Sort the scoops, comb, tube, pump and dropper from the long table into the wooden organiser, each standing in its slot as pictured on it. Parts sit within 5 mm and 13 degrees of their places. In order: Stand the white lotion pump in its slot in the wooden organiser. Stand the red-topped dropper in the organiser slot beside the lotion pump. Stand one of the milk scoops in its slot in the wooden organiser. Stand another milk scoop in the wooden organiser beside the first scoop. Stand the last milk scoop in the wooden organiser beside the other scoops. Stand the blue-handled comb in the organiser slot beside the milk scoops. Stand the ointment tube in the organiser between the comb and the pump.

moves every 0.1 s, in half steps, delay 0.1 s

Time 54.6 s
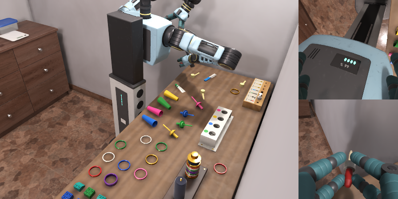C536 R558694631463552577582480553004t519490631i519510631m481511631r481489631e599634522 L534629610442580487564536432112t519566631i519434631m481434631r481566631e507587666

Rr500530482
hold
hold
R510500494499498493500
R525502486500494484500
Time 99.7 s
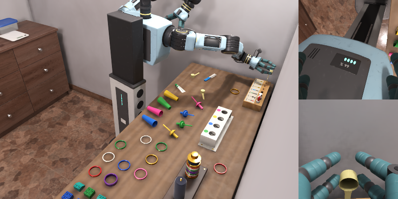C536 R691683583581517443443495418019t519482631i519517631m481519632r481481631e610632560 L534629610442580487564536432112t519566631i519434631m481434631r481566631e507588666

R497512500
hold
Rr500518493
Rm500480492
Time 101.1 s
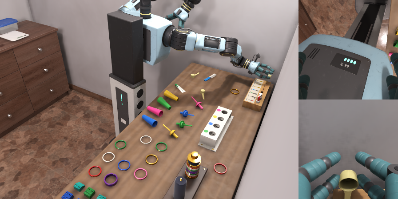C536 R691691583581517444444495417021t519481631i519518631m481519631r481481631e609637563 L534629610442580487564536432112t519566631i519434631m481434631r481566631e507588666

Rm500494495r500505496
Rt500498500m500496497r500504497
Rm500497498r500502498
Rm500499500r500501499
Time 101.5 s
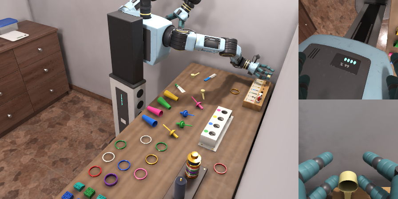C536 R691692583581517444444495417040t519472631i519528631m481519628r481479629e609638564 L534629610442580487564536432112t519566631i519434631m481434631r481566631e507588666

Rm500500501r500499500
Rm500502501r500499501
Rm500503501r500497501
Rm500504501r500496502
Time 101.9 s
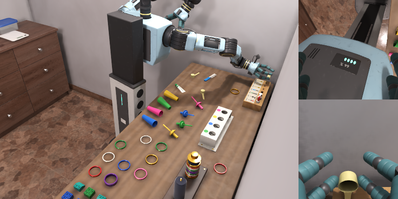C536 R691692583581517444444495417041t519472631i519528631m481521629r481478629e609638564 L534629610442580487564536432112t519566631i519434631m481434631r481566631e507588666

Rm500506502r500495502
Rr500495502
Rm500504501
hold
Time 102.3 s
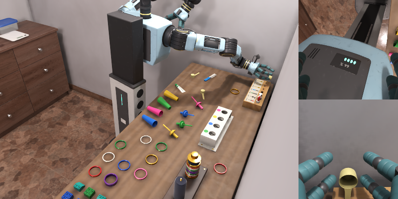C536 R691692583581517444444495417041t519472631i519528631m481526630r481474631e609638564 L534629610442580487564536432112t519566631i519434631m481434631r481566631e507588666

Rr500499500
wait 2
R488496505
R479494513
R464492523
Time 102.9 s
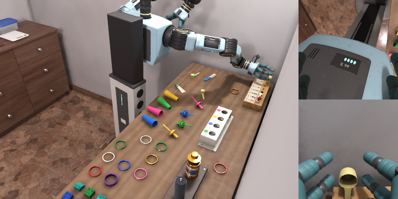C536 R691692583581517444444495417041t519472631i519528631m481528631r481472631e609638564 L534629610442580487564536432112t519566631i519434631m481434631r481566631e507588666

R453490528500502500500
R433494526501508502500
R418498521504514502500t500501500i500499500m500499500r500502500
R405504516504520502500m500500501r500501500e499498514
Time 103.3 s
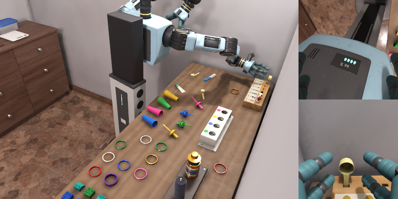C536 R682691587580517443442496418041t519472631i519528631m481528631r481472631e609637564 L534629610442580487564536432112t519566631i519434631m481434631r481566631e507588666

R400506512507524502500e500494524
R396510511507526502500e498496525
R393510510508526503500e498496525
R393510510507526505500e498496531
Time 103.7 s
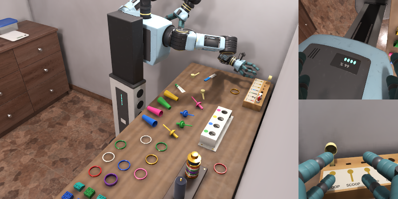C536 R666693589573521434433498426039t519472631i519528631m481528632r481473631e609636566 L534629610442580487564536432112t519566631i519434631m481434631r481566631e507588666

R400510509507524505500e497486537
R414508508505522503500m500500499e497482542
R431504506504518502500e497478542
R456502504e496480532
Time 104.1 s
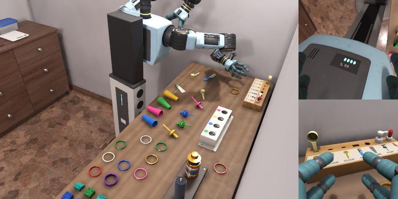C536 R651695590564525427425499434039t519472631i519528631m481528631r481473631e609634570 L534629610442580487564536432112t519566631i519434631m481434631r481566631e507588666

R474500501500508500500e497492521
R489498499
hold
hold
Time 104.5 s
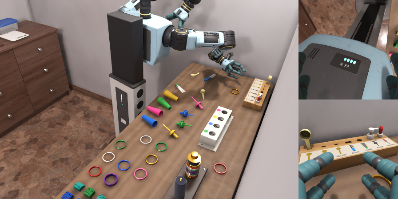C536 R647695590561525424422499437039t519472631i519528631m481528631r481473631e609631574 L534629610442580487564536432112t519566631i519434631m481434631r481566631e507588666

hold
B500501495
B499505482
B497509464
B496513449
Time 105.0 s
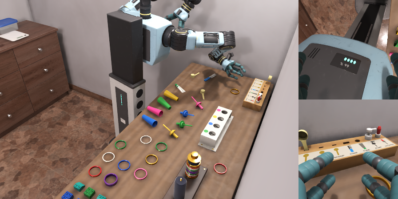C536 R646695588559525423421499439039t519472631i519528631m481528631r481473631e608631572 L534629610441580489563536431112t519566631i519434631m481434631r481566631e508588666

B495516441
B495516440
B496514447
B498510462
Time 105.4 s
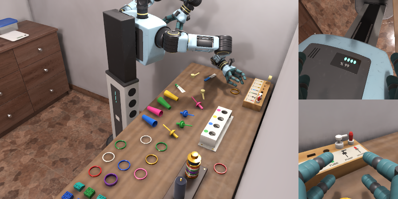C536 R638695564545525414412499453039t519472631i519528631m481528631r481473631e598631555 L530629604440580499550536422112t519566631i519434631m481434631r481566631e515588665

B499505481
hold
hold
hold
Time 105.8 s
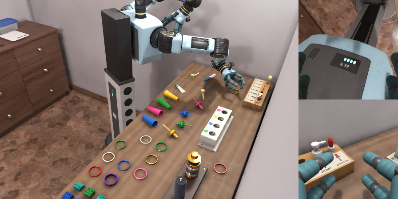C536 R634695555539525411408499460039t519472631i519528631m481528631r481473631e593631549 L529629603440580503544536418112t519566631i519434631m481434631r481566631e518588663

hold
hold
hold
hold
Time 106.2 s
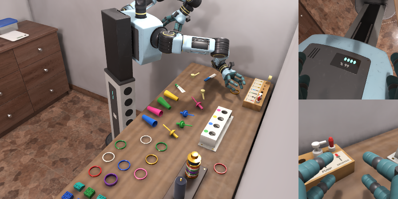C536 R634695555539525411409499460039t519472631i519528631m481528631r481473631e593631549 L529629603440580503545536418112t519566631i519434631m481434631r481566631e518588664

R475502508503506500500e502490517
R452504518503512500500e502484533
R421506528506520500500e502476548
R402508537508524501500e500476552
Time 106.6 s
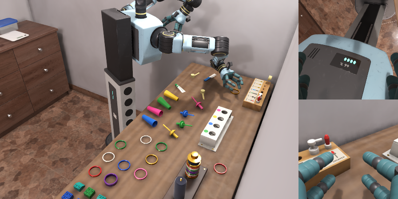C536 R630696556536526410407499463039t519472631i519528631m481528631r481473631e593630550 L530629603440580503545536418112t519566631i519434631m481434631r481566631e518588664

R385510541510530502500e499480557
R376512543511532501500e496486548
R375512544511534501500e495494544
R375512544510534502500e494502536
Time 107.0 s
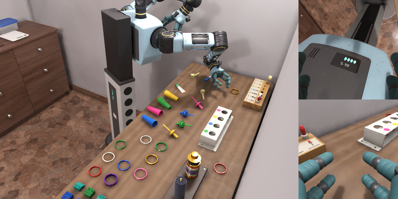C536 R614698562524531408403501475039t519472631i519528631m481528631r481473631e593627559 L529629603440580503545536418112t519566631i519434631m481434631r481566631e518588663

R382512541510532502500e495510528 Le500502500
R392512537510530502500
R413510530508524503500
R433506523507518502500
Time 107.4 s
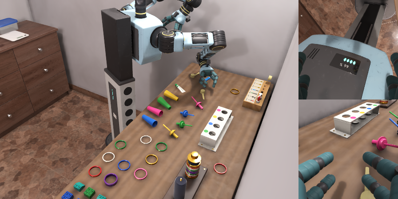C536 R593700569507537407400501493039t519472631i519528631m481528631r481473631e592627564 L529629603440580503545536418112t519566631i519434631m481434631r481566631e518588663

R456502514504512502500
hold
hold
hold
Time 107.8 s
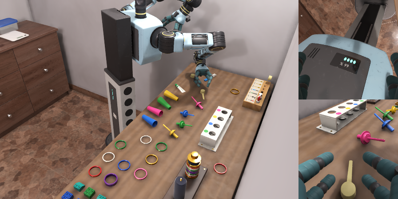C536 R586701571501539408400500499039t519472631i519528631m481528631r481473631e592629565 L529629603440580503545536418112t519566631i519434631m481434631r481566631e518588663

hold
R500506500500508500500
R500516500500512500500
R502530499500514500500
R502540499500512500500
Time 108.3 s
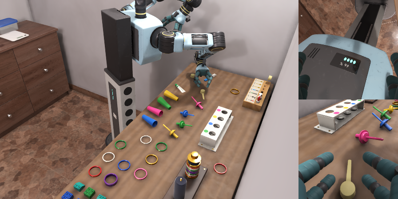C536 R586702571497539408400500503039t519472631i519528631m481528631r481473631e592630564 L529629603440580503545536418112t519566631i519434631m481434631r481566631e518588663

R500542500500508500500
R497538500
R497528500
R497518500
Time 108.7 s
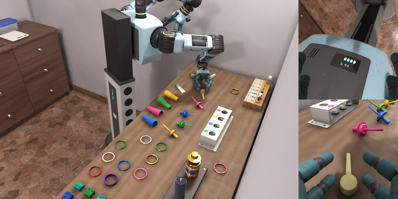C536 R587709571492539408400499509039t519472631i519528631m481528631r481473631e591635566 L530629603440580503545536418112t519566631i519434631m481434631r481566631e518588663

R498510501
hold
hold
Rt500505500i500494500m500495500r500505500
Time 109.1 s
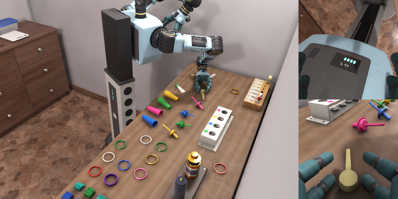C536 R587711571492539408400500509039t519472631i519528631m481528631r481473631e591636567 L529629603440580503545536418112t519566631i519434631m481434631r481566631e518588663

Ri500490500m500490500
R497498500t500505500i500495500r500505500
Rt500505500i500495500m500496500r500505500
Rt500505500i500497500m500497500r500505500
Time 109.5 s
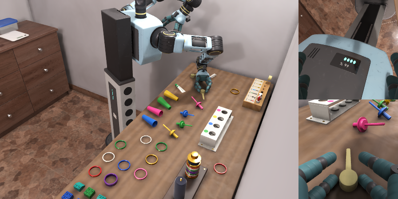C536 R587711571492539408400500508029t519477631i519522631m481522631r481476631e591636567 L529629603440580503545536418112t519566631i519434631m481434631r481566631e518588663

Rt500502499i500496499m500497499r500505499
Rt500504498i500492497m500491497r500509497
Ri500492497m500490497r500509497
Rt500505499i500491498m500489497r500511497
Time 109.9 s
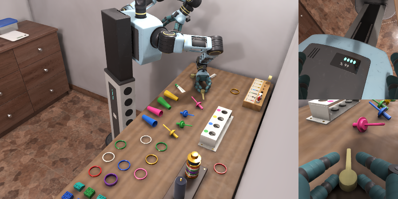C536 R587711571492539408400500508021t519481631i519518631m481520631r481479631e591636567 L529629603440580503545536418112t519566631i519434631m481434631r481566631e518588663

Ri500495499r500510497
hold
hold
Rt500496502i500508503m500499500r500503500
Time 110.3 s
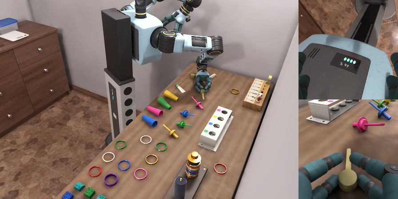C536 R587711571492539408400500508007t519486629i519509628m481519631r481480631e591636567 L529629603440580503545536418112t519566631i519434631m481434631r481566631e518588663

R497494500m500498500
R497488500r500504500
R497478500i500504501m500497500r500505499
R497470500m500496500r500506499
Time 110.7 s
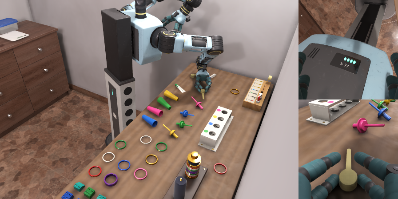C536 R587710571492539408400500508018t519482631i519516631m481520631r481479632e591636566 L529629603440580503545536418112t519566631i519434631m481434631r481566631e518588663

R498460501
R498452501m500495499r500506499
R498454501m500494499
R497460500m500493498r500506498
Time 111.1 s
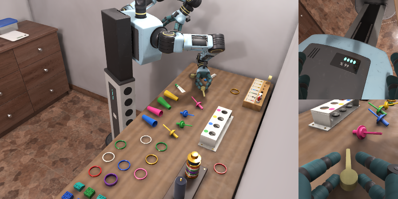C536 R587704571492539408400500508019t519482631i519518631m481521632r481480632e592632564 L529629603440580503545536418112t519566631i519434631m481434631r481566631e518588663

R497474500
Rm500492498r500507498
hold
Rm500491497
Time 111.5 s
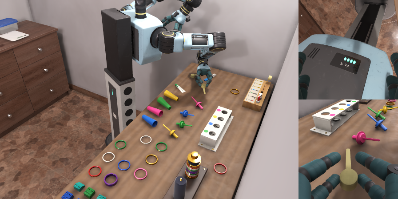C536 R587700571492539408400500508019t519482631i519518631m481520632r481480632e592629563 L529629603440580503545536418112t519566631i519434631m481434631r481566631e518588663

Rr500508498
Rm500491497r500508497
Rm500491497
R497496500m500490497r500509497
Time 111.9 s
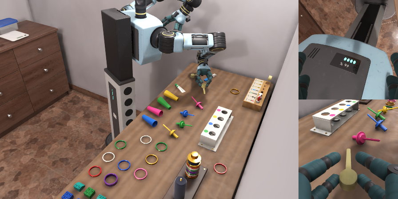C536 R587700571492539408400500508019t519482631i519518631m481520632r481480632e592629563 L529629603440580503545536418112t519566631i519434631m481434631r481566631e518588663

R498488501504502505500
R500482503509502511500m500490496r500510497
R501482504515504521500
R501488504522504529500m500489496r500511497
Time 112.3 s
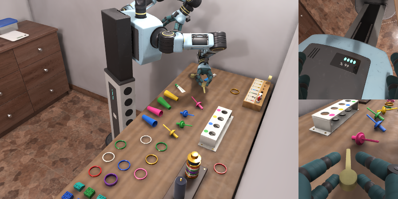C536 R587698571490541410401496509019t519482631i519518631m481519631r481480632e592628562 L529629603440580503545536418112t519566631i519434631m481434631r481566631e518588663

R501492504529504533500r500511496
R502496506533504535500
R502496506534502537500r500512496
R502496506536500535500m500488496
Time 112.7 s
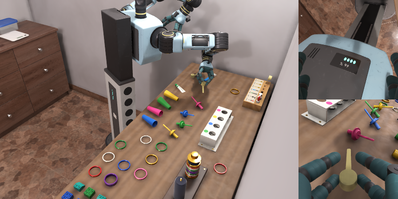C536 R587698572479552417403476509019t519482631i519518631m481519631r481480631e593626555 L529629603440580503545536418112t519566631i519434631m481434631r481566631e518588663

R502496506537500534500r500513496e500492457
R502496506539500533500
R502498506539498533500
R501498504540498531500m500487496r500514496
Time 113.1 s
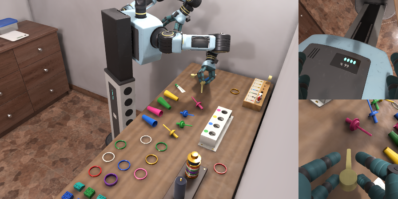C536 R588697573467563429410456502019t519482631i519518631m481519631r481480631e593625548 L529629603440580503545536418112t519566631i519434631m481434631r481566631e518588663

R504498505540496529500
R503498503542496527500
R502498506543496526500r500514495
R501498504542494524500m500486496r500515495
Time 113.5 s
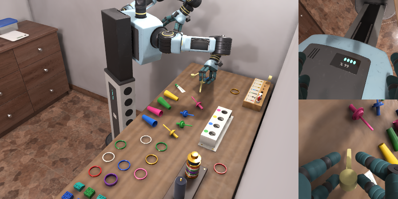C536 R588698574458570442418443490019t519482631i519518631m481519631r481480632e592625540 L529629603440580503545536418112t519566631i519434631m481434631r481566631e518588664

R502498506544494523500
R501498504545494522500
R503498503547494521500m500485495
R503498503547494518500r500516494
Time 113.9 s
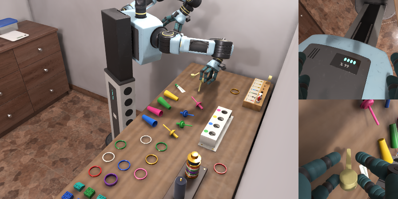C536 R589698575448576461428437470019t519482631i519518631m481520632r481481632e590626532 L529629603440580503545536418112t519566631i519434631m481434631r481566631e518588664

R503498503546494516500
R501498504547492515500m500484495
R502498506549492514500m500484494
R501498504549492511500r500516494
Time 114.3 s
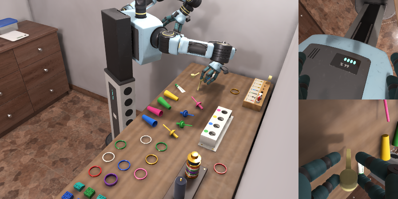C536 R589698576442579479436440451019t519482631i519518631m481520632r481481631e588627525 L529629603440580503545536418112t519566631i519434631m481434631r481566631e518588664

R501500504550494509500m500483494r500517494
R501500504549494508500
R503500503549494505500
R503498503549494505500r500517493
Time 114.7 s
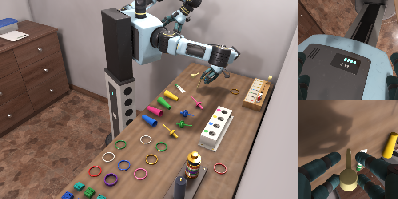C536 R590698578437578499442453434019t519482631i519518631m481519632r481481631e585628519 L529629603440580503545536418112t519566631i519434631m481434631r481566631e518588664

R501500504549494502500m500482493
R501500504551494501500r500518493
R501500504551494498500
R501502504550494497500
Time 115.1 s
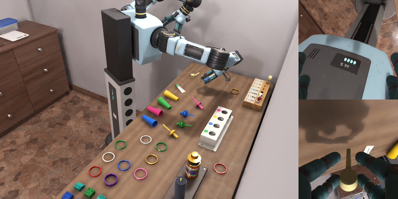C536 R590698579436574519446473421019t519482631i519518631m481519632r481481631e581630513 L529629603440580503545536418112t519566631i519434631m481434631r481566631e518588664

R501510504549496495500m500481493
R503518503543498495500
R510526494529498496500r500519493
R521530487m500480492
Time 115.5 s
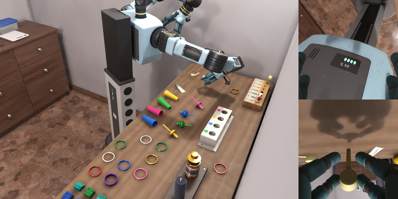C536 R591700580436568536447495415019t519482631i519518631m481519632r481481631e578631509 L529629603440580503545536418112t519566631i519434631m481434631r481566631e518588664

R530526480503500497500
R533520480499500496500
R533514477495500491500r500519492e508496509
R533514477492500488500r500520492
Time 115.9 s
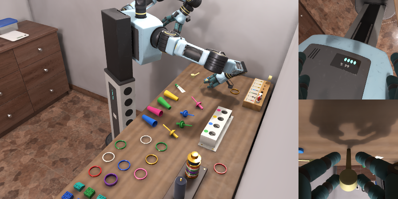C536 R596704577437568538448499415019t519482631i519518631m481519631r481481631e579632510 L530629603440580503545536418112t519566631i519434631m481434631r481566631e518588664

R531514478491500484500m500479492
R530516480491500484500
R527520482490500482500m500479491
R524520485488500484500
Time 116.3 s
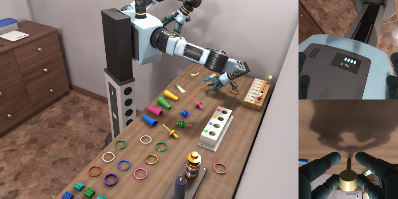C536 R601706573442573535448500415019t519482631i519518631m481519631r481481631e580632511 L529629603440580503545536418112t519566631i519434631m481434631r481566631e518588664

R518518487490500485500r500519492
R513514491492500488500m500504502r500496502
R506510495495500491500m500510504r500491504
Rm500511504r500489504
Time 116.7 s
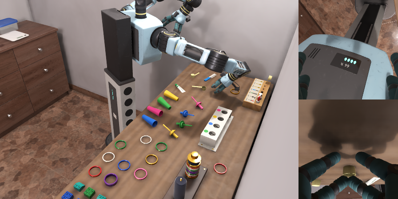C536 R605710571449580531448499415019t519482631i519518631m481507627r481492628e580632511 L529629603440580503545536418112t519566631i519434631m481434631r481566631e518588664

Rm500509503
hold
hold
hold
R497482500
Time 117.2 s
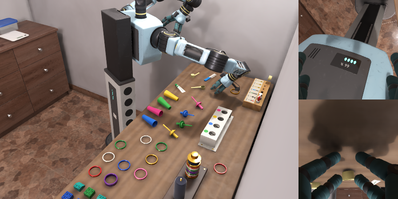C536 R606711571450581530448499415019t519482631i519518631m481517631r481483631e580632511 L529629603440580503545536418112t519566631i519434631m481434631r481566631e518588664

R497470503499500498500t500494500i500506500m500507500r500494500
R490462513495502491500t500490500i500510500m500511500r500489500
R482466526488504484500r500490500
R473480533482506476500
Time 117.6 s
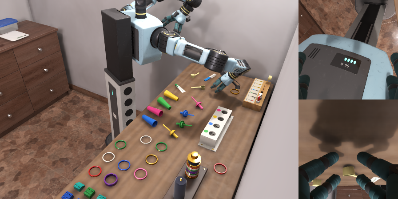C536 R606708571450581530448500415024t519480631i519520631m481520631r481480631e579630510 L530629603440580503545536418112t519566631i519434631m481434631r481566631e518588664

R467494539478506469500
R465500536476506466500
R464502531477506464500
R464498523477506464500
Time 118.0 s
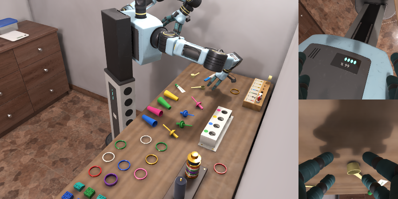C536 R601706576466591521445498417039t519472631i519527631m481528631r481472631e577629507 L529629603440580503545536418112t519566631i519434631m481434631r481566631e518588664

R463494516477508464500
R463490506476508466500
R466488500478506469500
R470488496482506473500
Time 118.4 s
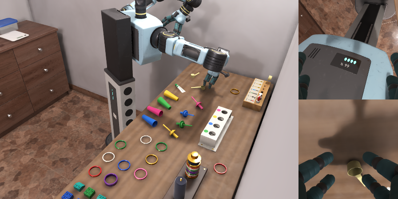C536 R596706579486599509441499419039t519472631i519528631m481528631r481472631e576628506 L529629603440580503545536418112t519566631i519434631m481434631r481566631e518588664

R478488495486504478500
R486492496
hold
R494498500
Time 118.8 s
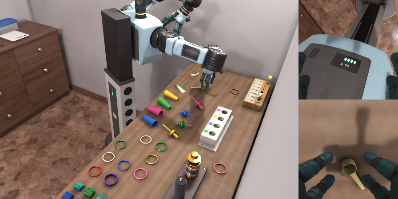C536 R593704578499600501439500421039t519472631i519528631m481528631r481472631e576628506 L529629603440580503545536418112t519566631i519434631m481434631r481566631e518588664

hold
hold
R497498500
R498508501
